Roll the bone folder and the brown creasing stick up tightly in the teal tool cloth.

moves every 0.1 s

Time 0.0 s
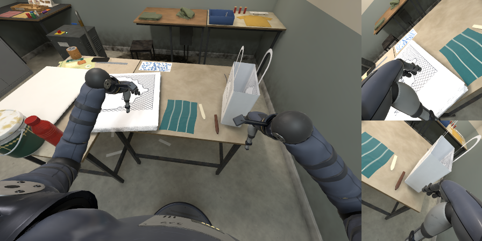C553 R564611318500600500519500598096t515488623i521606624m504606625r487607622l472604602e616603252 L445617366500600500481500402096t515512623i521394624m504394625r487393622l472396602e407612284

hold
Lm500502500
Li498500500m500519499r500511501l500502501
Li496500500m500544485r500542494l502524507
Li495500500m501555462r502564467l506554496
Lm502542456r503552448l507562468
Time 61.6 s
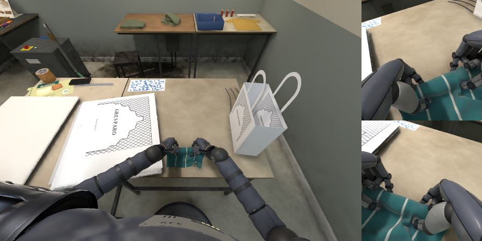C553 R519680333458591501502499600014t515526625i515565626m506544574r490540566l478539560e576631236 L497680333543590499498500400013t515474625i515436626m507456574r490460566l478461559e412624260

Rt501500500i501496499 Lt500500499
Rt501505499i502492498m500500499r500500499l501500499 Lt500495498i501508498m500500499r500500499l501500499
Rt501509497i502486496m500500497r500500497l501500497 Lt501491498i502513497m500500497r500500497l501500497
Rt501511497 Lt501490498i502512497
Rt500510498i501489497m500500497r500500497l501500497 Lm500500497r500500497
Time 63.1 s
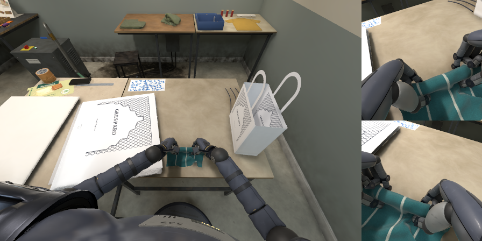C553 R520681332458591501502500600007t516529624i516559625m507544566r490542559l479541553e576631236 L497681333543590499498500400005t516469624i516442625m507456564r490458558l478459552e412624260

Rm500500501 Lt499497499i500503499
Lm500500502r500500501l501500501
Lm500500502r500501502l501500501
Rl501500501 Li501504499m499500503
Lt500497500l500500501
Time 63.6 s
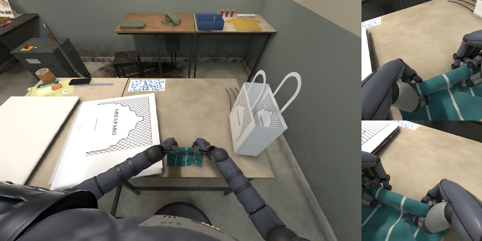C553 R520681333458591501502499600007t516529624i516559625m507544567r490541560l479540554e576631236 L497681333542591499498500400005t516469624i516441625m506456567r490459560l479459554e412624260

hold
Lm500500501
hold
hold
R500494501 L500495501i500504499m500500501r500500501l501501501
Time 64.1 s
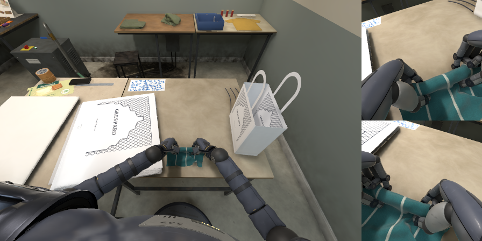C553 R520681333458591501502499600007t516529624i516559625m507544567r490541560l479540555e576631236 L497681333542591499498500400005t516469624i516441625m506456567r490459560l478459554e412624260

R500487502 L500487503501500500500t500498499i500503499m500500502
R500477507504500499500 L500476507504500500500m500500503r500500502l500501502
R500468512508500499500 L500468512507500500500t499499500
R500462519510500500500 L500463519510500500500i500502500m500500503r500500502e496496508
R500462525511500500500 L501462525511500500500t500499500l501500501e498496512
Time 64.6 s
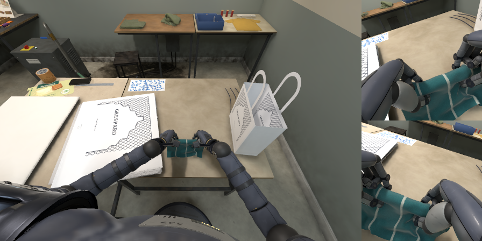C553 R520666340458590512502488599007t515529624i516559625m507544567r490541560l479540555e576630238 L497666340542590510498512401006t515469625i516440626m506457570r490459563l478461557e411623262

R500467529511500500500 L501467529511500500500e501497514
R500474529509500500500e504495521 L501474530510500499500m500500502r500500501
R500482525507500500500e510493521 L501482525508500499500l500500501
R501489519506500500500e507494516 L501489518505500500500
R500495509 L501495509503500500500
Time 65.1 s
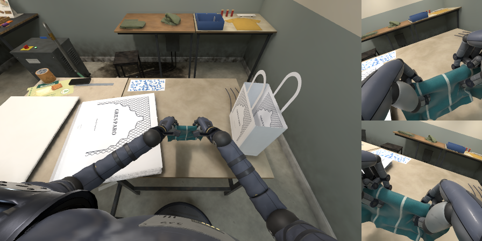C553 R520655353459588524502474597007t515529624i516559625m507544567r490541560l479540555e578628247 L497655353542588522498525403006t515470624i515440626m507457571r490459564l479461558e412622269

Lr500501501
R500500500
R500500500 L500500500
hold
hold
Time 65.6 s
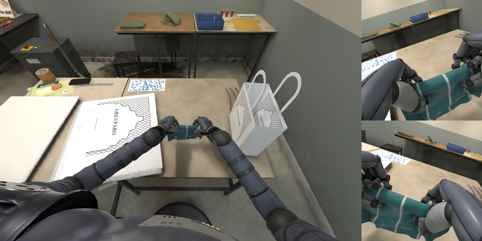C553 R520655353459588524502474597007t515529624i516559625m507544567r490541560l479540555e578627247 L497655353543588523498526403006t515470624i515440626m507457571r490460565l479461558e412622269

hold
hold
Lm500500501
hold
hold
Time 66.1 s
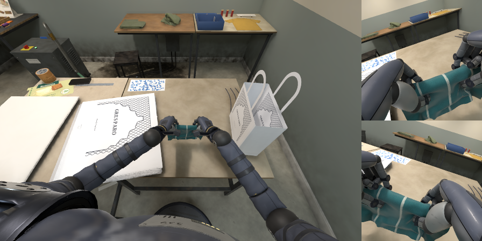C553 R520655353459588524502474597007t515529624i516559625m507544567r490541560l479540555e578627247 L498655353543588523498526403006t515470624i515440626m507457572r490460565l479461558e412622269

hold
hold
hold
R500504496501500500500 L500505496501500500500
R500509492502500500500 L500510492502500500500
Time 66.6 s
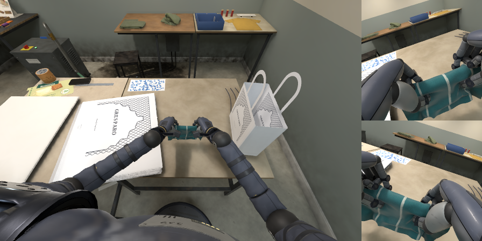C553 R520656352459588525502473596007t515529624i516559625m507544567r490541560l479540555e578628246 L497657352543587523498527404006t515470624i516440626m507457572r490460565l479461558e412622268

R500512485 L500512485
R500512480 L499512479500500500500
R500515474496500501500 L499513474496500500500
R499516472492500501500 L500515472492500500500
R499517472486500500500 L500517472486500500500
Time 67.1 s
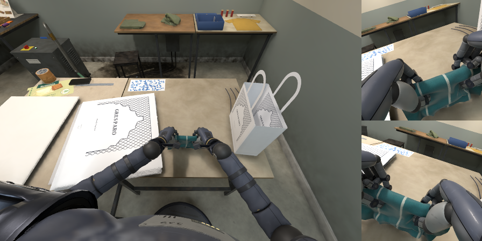C553 R520664340458589519502480598007t515529624i516559625m507544567r490541560l479540555e579630237 L497664340543589517498520402006t515470624i516441626m507457572r490460565l479461558e412624259

R499518473481500500500 L499519473481500500500
R499519476476500501500t500504499i500496499 L499519476476500501500e493493516
R500519479473500501500t501505499i501495499 L500519479473501501500
R500518483471499500500t501506499i501494499m500500499r500500499l500500499 L499517483471501501500
R500516487471499500500t500507498i501492498r500501498l500501498 L499516487471500501500
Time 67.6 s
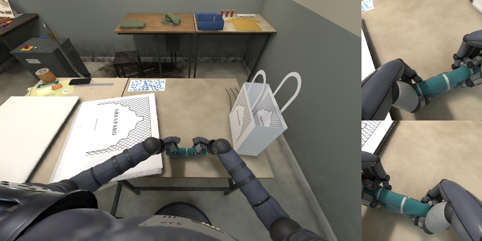C553 R519674326458588477502526597006t515530624i516558625m507544566r490541559l479540554e579629241 L497674327542587475498474404006t515470624i516441626m507457572r490460565l479461558e410621266

R499513492472500501500t500508498i501491497m500501498e496492533 L500513492472500501500
R500510495474500501500i501492498m500501498r500501498l500501498e500488537 L500511495473500500500
R501508499476500500500t500505499i501494498e497487536 L500508498476501500500
R500506500478500500500t500504500i501496499m500500501l500499500 L500506500479501501500
R500504501483500500500t500503500m500499502r500499502l501499502 L500504501484500501500
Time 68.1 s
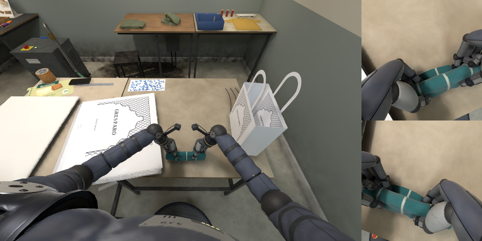C553 R519678323456569442502565576006t515531624i516558625m507545565r490542557l478541552e577623259 L497678323541569440498435424006t515470624i516441626m507457572r490460565l479461558e416620278

R500502501489499500500t500502500i500497499m500499503r500499503 L500502501488500500500
R500501500495499500500m499499504r500499503l501499503 L500501500494500500500
Rr500499503
Rt500502500i500498500m500500504l500499502
Rm500500503r500500502l500500502
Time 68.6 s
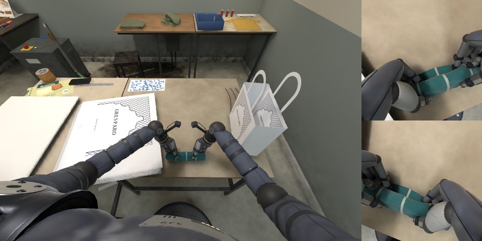C553 R519678323457565437501570571006t515530625i516558626m506544569r490541562l479539556e574622263 L497678323541564435498429429005t515470624i516441626m507457572r490460565l479461558e419620281

R500500500500501500500m500500503r500500502l500500502
hold
Rm500500502
Rr500500501
Rl500500501
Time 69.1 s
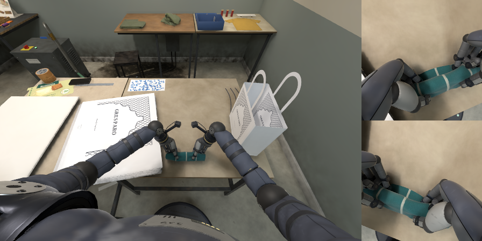C553 R519678323457565437502570571006t514530625i516558626m506544572r490541564l479540558e574622263 L497678323541564435498429429005t515470624i516441626m507457572r490460565l479461558e419620281

hold
Rm500500501
hold
hold
R500499500t501501500i500499500r500500501 L500499500t499500500i500500499m500500501l500500501
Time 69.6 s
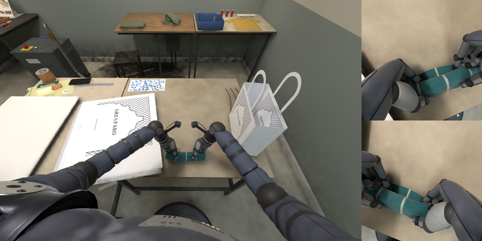C553 R519678323457564437502570571006t514530625i516558626m506544572r490541564l478540558e574622263 L497678323541564435498429429005t515470624i516441626m507457572r490460565l479461558e419620281

R500498500t501496500i500507500m500500502l500500501 L500498500t500505500i500493500r500500501
R500498501t500492500i499513500r500500502 Lt500509500i500487500m500500502l500500501
R501498501t500491499i499514499 L500498501t500509500i499487500
R500497501i499510499 L500497502i499490500
R500497502 L500497502i499496500
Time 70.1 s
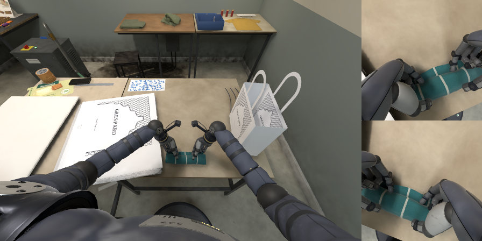C553 R519677323456565437502570571023t515521624i515573625m506544574r490541566l478540559e574622263 L497677324541564435498429429022t515479624i515426626m507457574r490460566l479461559e419620281

R500497502i500501500 L500497501i500499500
R500497502t500499500i500501500 L500497501
R500492504504500500500t500497500i500503500 L500492504504500500500t500503500i500498500
R500485507510500500500t500498500i500502500 L500484507510500500500t500501500i500499500
R501480505518500499500t500495500i500505500 L500480506518500500500t500506500i500495500
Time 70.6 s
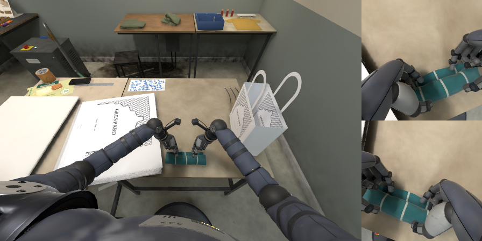C553 R519673326457571444502563578027t514518624i515576625m506544574r490541566l478540559e576622262 L497673326541570442499437422025t515481624i515425626m507457574r490460566l479461559e417619281

R500478502524500499500 L500479502524500499500
R500480496527500500500 L500481496527500499500
R500484493527500500500 L500483493527500499500
R500490493520499500500 L501489494520500499500
L501496497
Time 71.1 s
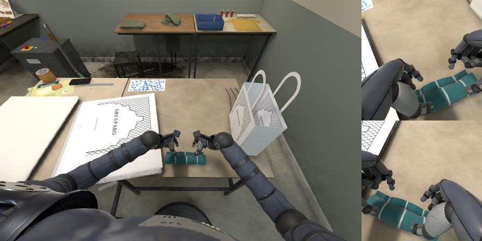C553 R520665326458588477502526597032t514515624i515579625m506544574r490541566l478540559e584626247 L497665327542588475498474403031t515486624i515421626m507457574r490460566l479461559e408619271

R499500500
L500501501500500500500
hold
hold
hold
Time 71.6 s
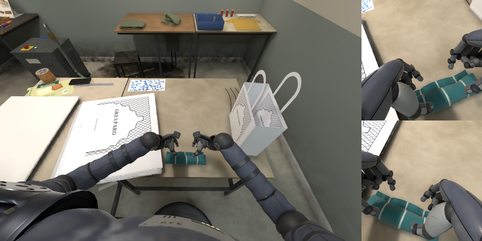C553 R519665326458588477501526597032t514515624i515579625m506544574r490541566l478540559e584626246 L497665326542588476498474403032t515486624i515421626m507457574r490460566l479461559e408619270

hold
hold
L500500500
hold
hold
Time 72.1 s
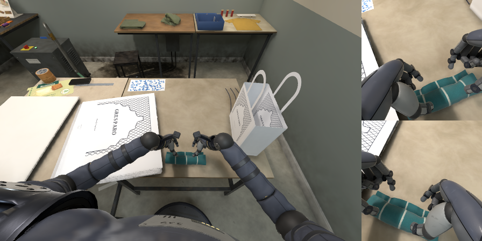C553 R519665326458588477501526597032t514515624i515579625m506544574r490541566l478540559e584626246 L497665326542588476498474403032t515486624i515421626m507457574r490460566l479461559e408619269

R501503494511501500500t500494500i500505500 L500503493510500500500t500505500i500495500
R501506488521501500500i500506500 L500505488521500500500t500506500i500494500
R500506481525500499500 L500506483525500499500
R500506482526500499500t501498500 L500505482526500499500
R500509484526500500500 L500508484526500499500i500499500e503506449
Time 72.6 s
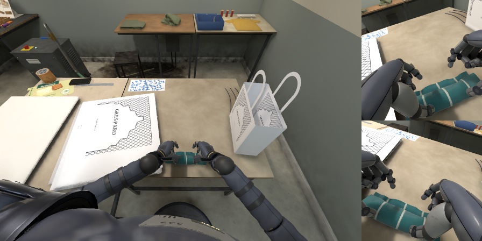C553 R520668321458590512502488599041t515509624i515585625m506544574r490541566l478540559e586628228 L497668321542590510498512401040t514491624i515415626m507457574r490460566l479461559e406622253

R500511486525501500500 L500511487525500499500e510506447
R499515489520501500500 L500515490520500499500e516506452
R499519492514500500500 L500519492514500500500e520506461
R500521497507500500500 L500520496e518505476
R501519501t500505500i500495500 L500519500t500496500i500503500e513504489
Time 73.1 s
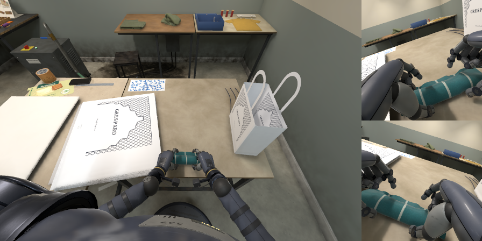C553 R519676318458584535502462593041t515509624i515585625m506544574r490541566l478540559e578630210 L497676318543584532498537407041t515492624i515415626m507457574r490460566l479461559e413625232

R500512503t500513500i500487500 L500512503501499500500t500488500i500511500e507502497
R500505501 L500505502i500511500e503501499
Rt500510500i500488500 L500501500t500490500i500512500
R500501499t500509500i501488500 L499501499t500491500i500513500
Rt500508500i501489500 L500501500t500491500i500512500
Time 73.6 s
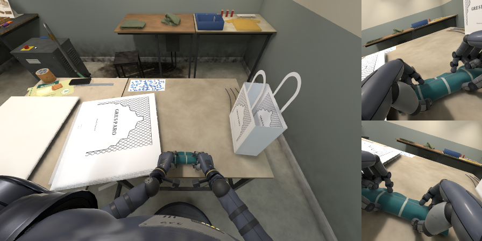C553 R519679318458584535502462593016t515524624i515566625m506544574r490541566l478540559e577630210 L497679318543584533498538407017t515477625i515432626m507457574r490460566l479461559e415625231

R500501501t500509500i500495500 L500502501t500490500i500507500
R500501501t500500499i500498500 Lt501498499i501505499
R500501500t500504499i500494499m500500499r500500499l501500499 L500501500t501494498i502509497m500500498r500500499l500500499
R500501500t501508498i502489497m500500497r500500497l501500497 Lt501491497i502513496m500500497r500500497l501500497
R500502500 L500501500m500500497
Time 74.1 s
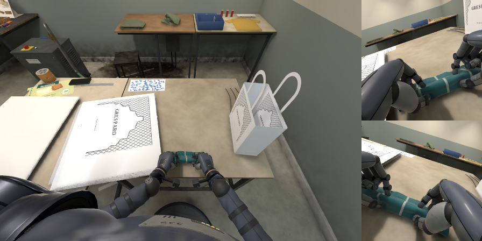C553 R519679318458584535502462593007t516530624i516560625m507544572r490541564l479540558e576630210 L497679318543584533498538407004t516469623i516442624m507457572r490460564l479461557e416626231

Rt500508498i501491497m500500497r500500497 L500502500i501508498m500500497r500500497
R500503500t500505499i501493498m500500497r500500497l500500498 L499503500m500500497r500500497l501500498
R500504500t500504499i501494498m500500497l500500498 L499504500m500500497l500500498
Rm500500497r500500497l500500498 Li501508498m500500497r500500497l500500498
Rm500500497l500501498 Lt500494499i501507498m500500497r500500497l500500498
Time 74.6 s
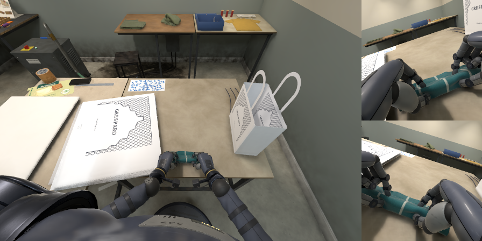C553 R519680318458584535502462592006t516531624i516560625m507544568r490540560l479540554e576630211 L497679318543584534498538407004t516468623i516442625m507457568r491460560l479461554e416626231

Rr499501498 Lm500500497l500499498
Li501508498m500500497r499499498l500499498
Lt500493498i501509497
Lm500499498l500499499
Lr500498499
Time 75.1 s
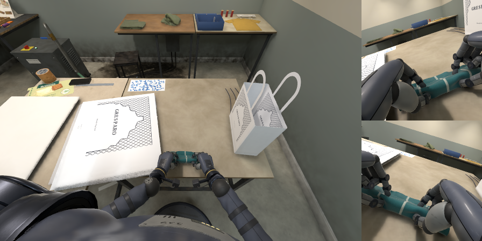C553 R519679318458584535502462593006t516531624i516560625m507544566r490541559l478541553e576630211 L497679318543584534498538407004t517468623i516442625m507456564r490459557l478459552e416626231

Lt499494499l500499499
Li501508498m500499499
Lr500499499
Lt499493498i501509497
Li501509497
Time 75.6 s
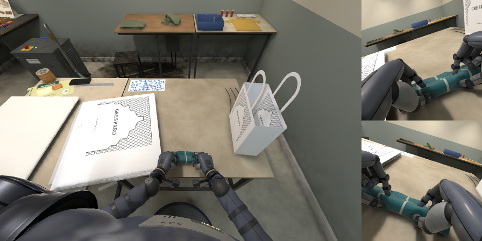C553 R519680318458584535502462593006t516531624i516560625m507544566r490541559l478541553e576630211 L497679318543584534498538407005t517468624i516442625m507455563r490457556l478458551e416626231

Lt499496499i501507498
Lt499497500i501506499m500501502r500500501l501500501
Lr500501502l501501502
Lt499497500i501505499m500501503r500501503
Lm499500503r500501503l500501502
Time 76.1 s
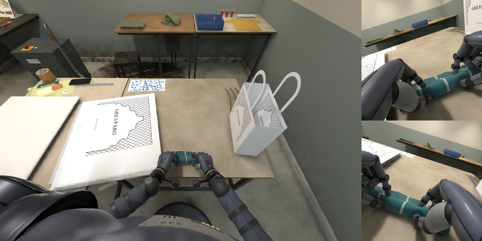C553 R519679318458584535502462593006t516531624i516560625m507544566r490541559l478541553e576630211 L497679318543584534498538407007t516470625i516441626m507456565r490458559l479459553e416626231

Lt499497499m499500503r500501503l500501502
Li500505499m500500503l500501503
Lm500501503r500500502
Lt498498500i500505499m500500503r500500502l500500502
Lm500500503r500500502
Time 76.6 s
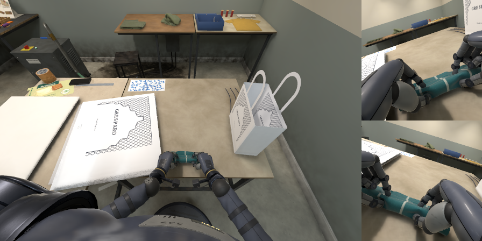C553 R519679318458584535502462593006t516531623i517560625m507544566r490541559l478541553e576630211 L497679318543584534498538407006t517470624i515440626m506456570r490459562l478460556e416626231

Ri500494499 Li501504499l501500502
Li501505499r500500502
Lm500500501
Ri501493498
Rt499505499i501492498 Lt499496499
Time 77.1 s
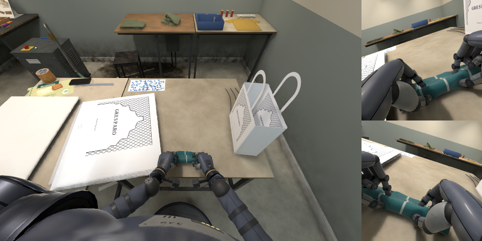C553 R519679318458584535502462593006t516531624i516561625m507544566r490541559l478541553e576630211 L497679318543584534498538407008t516471625i516439627m506456572r490459564l479460558e416626231

hold
hold
hold
hold
hold
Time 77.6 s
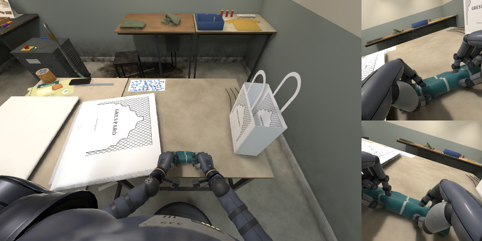C553 R519679318458584535502462593006t516531624i516560626m507544566r490541559l478541553e576630211 L497679318543584533498538407008t516471625i516439627m506456572r490459564l479460558e416626231

hold
Lm500500501
hold
hold
hold
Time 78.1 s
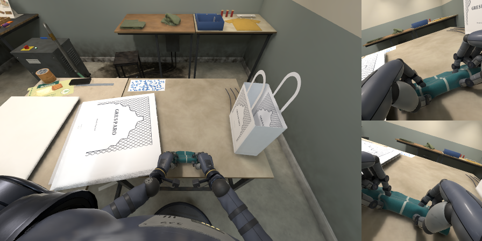C553 R519679318458584535502462593006t516531624i516560626m507544566r490541559l478541553e576630211 L497679318543584533498538407008t516471625i516439627m506456573r490459564l479460558e416626231

Ri501492498
hold
hold
Rt499506499
hold
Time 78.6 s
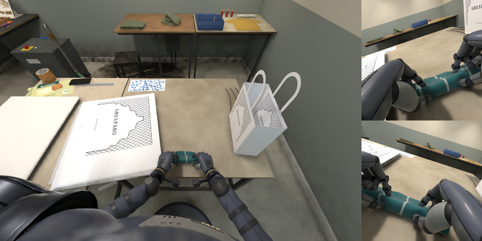C553 R519679318458584535502462592006t516531624i516560626m507544566r490541559l478541553e576630211 L497679318543584533498538407008t516471625i516439627m506456573r490459564l479460558e416626231

Rr500501499
Rt499505499i501493498
hold
Lt499497500l500500501
R501501500t499499500i500500499m500500502r500500502l501500501 L500500501499501500500t499503500i500498499r500501501
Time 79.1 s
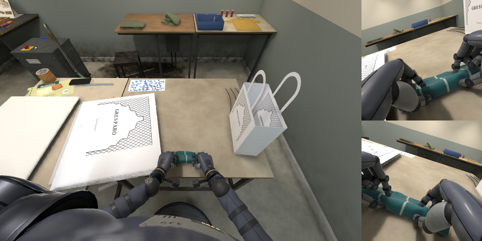C553 R519679318458584535502462593006t516531624i516560626m507544566r490542558l478541553e576630211 L497679318543584533498538407008t516471625i516440627m506456573r490459564l479460558e416626231

R501498500499500499500t499489500i500513500m500501504r500498503l500500502 L500498501t498511500i499487499m500500501
R500497501t499483500i499520500m500500504r500499503l500498506 L500498502t499516499i499480499r500500501
R500497502t499484500i499519500 L500498502i499482499l500500501
R500499502498500500500m499499505r500500502 L500498502498500500500
R500500503496500500500r500500502 L500499503496500500500t500503500
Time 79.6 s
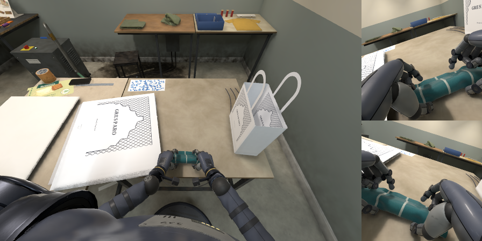C553 R519678319459585533502465594034t515513624i515581625m506543572r490541563l478539559e578630211 L497678319543585531498535406033t515486624i515420625m506456574r490459566l479460560e414625233

R500500504495500500500r500500502 L501500504494500500500i500499500
R500500504493500500500m500500501r500500502 L500500504493500501500
R500500503493500500500r500500502 L500501503493500500500
R500501502493500500500 L500501503493500500500
R500502502492500500500 L500502502492500500500
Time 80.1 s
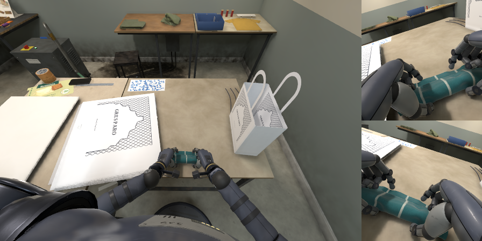C553 R519679320459588523502476597035t515512624i515581625m506543574r490541565l478539559e582630218 L497679320543588520498523403034t515487624i515419625m506456574r490459566l479460560e411625241

R500502502491499500500e512497519 L500503502491500501500
R500504502491499500500 L500504501491500501500
R501504501492500500500 L500504501492500500500
R500504501493500500500 L500504501493500500500
R500504501495500500500 L500503501495500500500
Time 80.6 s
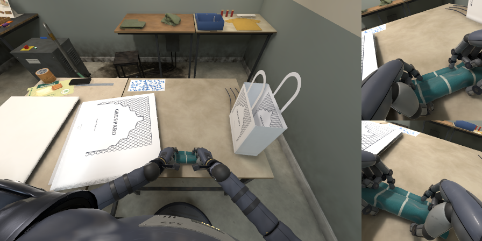C553 R519681320459591509502491600035t515512624i515581625m506543574r490541565l478539559e585629225 L497681321542590507498509400034t515487624i515419625m506456574r490459566l479460560e409624250

R500504501496500500500 L500503500496500500500
L500503500
R500503500 L500503500
Lt500501500
hold
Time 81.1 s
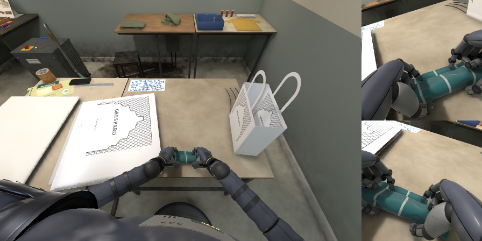C553 R520681320459591507502493600035t515512624i515581625m506543574r490541565l478539559e586629228 L497681321543590505498506400033t515486624i515419625m506456574r490459566l479460560e408623252

Rt500505500i500495500 Lt499496500i500505500
Rt500512500i500488500 Lt499489500i500512500
Ri500488500 Li500512500
Rt499511500i500488500 Lt499489500i500512500
Rt499510500i501489500 Lt499490500i501510500
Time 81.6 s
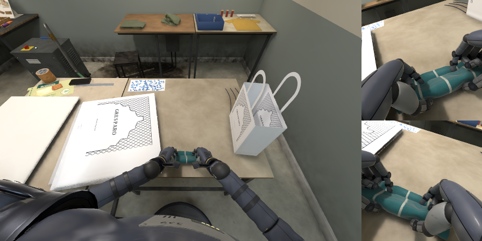C553 R520681320459591507502493600021t516521625i515570626m506543574r490541565l478539559e586629228 L497681321543590505498506400020t516479625i514431626m507456574r490459566l479460560e408623252

Rt499510500i501493500 Lt499489500i501506500
Rt499501499 L500503501t499497499
Rt499505498i501492498m500500499 Lt499493498i501508498m500500499r500500499l500500499
Rt499509498i501488497m500500497r500500497l501501497 Lt499490497i501513497m500500497r500500497l500500497
Rt499510498i501488497 Ll501500497
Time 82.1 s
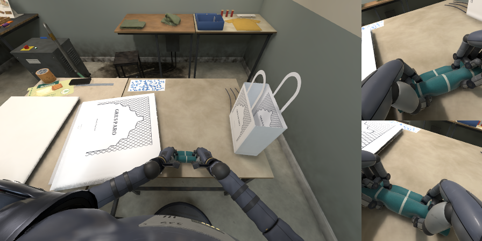C553 R519682320459591507502493600009t516528624i516560625m506543572r490541564l479539558e586629227 L497682321543590505498506400010t517473624i516440625m507456572r490459564l479460558e409623252

Rm500500497r500500497 Lm500500497r500500497
Rm500500497r500500497l501501498 Lm500500497r500500497l501499498
Rt500510498m500500497l501500498 Lm500500497l500500498
Ri502490497m500500497r500500497l500500498 Lt499489498m500500497r500500497l500500498
Rm500500497r500501497l500500498 Lm500500497r500500497l500500498
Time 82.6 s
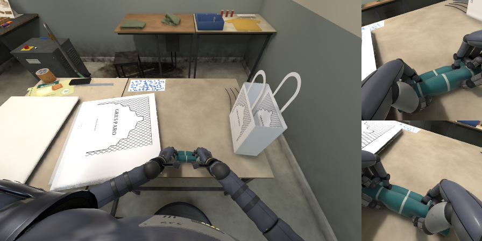C553 R520682320459591507502493600008t517528624i516559625m506544568r490541560l479540554e586629227 L497682321543590505498506400009t517472624i516440625m507456568r491460560l479460555e409623252

R500502500m500500497l500500498 Li501510497m500500497l500499498
Rt499510498i501490497m500500497r500501497l500501498 Lt499489497m500500497r499499497l500499498
Rm500500497l500501498 Li501509497m500500497l500499498
Rm500501498r500501498
Rm500501498l500501499 L500503501m500499498r500499499l500499499
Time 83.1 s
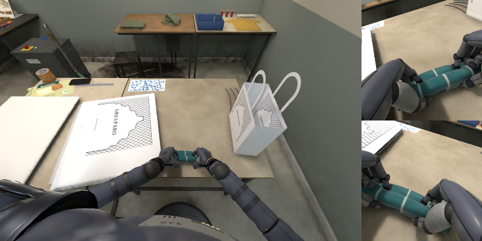C553 R519682320459591507502493600008t516528624i516559625m506544564r490542556l478541552e586629228 L497682321543590505498506400008t517472624i516442625m507456564r490459557l478459552e409623252

Rt500511497 Lr500498499
hold
hold
hold
hold
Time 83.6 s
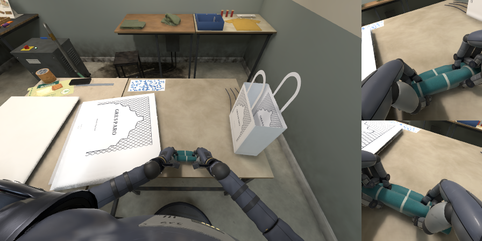C553 R520682320459591507502493600008t517529624i516558625m506545563r490542556l478542551e586629228 L497682321543590505498506400008t517471624i516441625m507455563r490457556l478458551e409623252

hold
hold
hold
hold
hold
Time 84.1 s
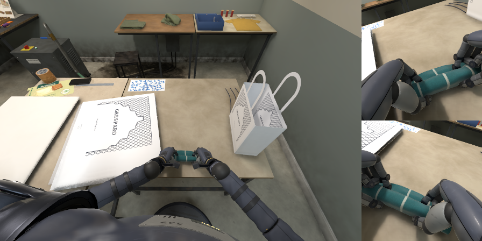C553 R520682320459591507502493600007t517529624i516558625m506545563r490542556l478542551e586629228 L497682321543590505498506400008t517471624i516441625m507455563r490457556l478458551e409623252

R500500503494500501500 L499500503494500501500
R500497505487500501500 L499497505487500501500
R501494507482500500500 L500494508482500500500
R501493507478500500500 L500493507479500500500
R501494506475500500500 L500494506475500501500e501489541
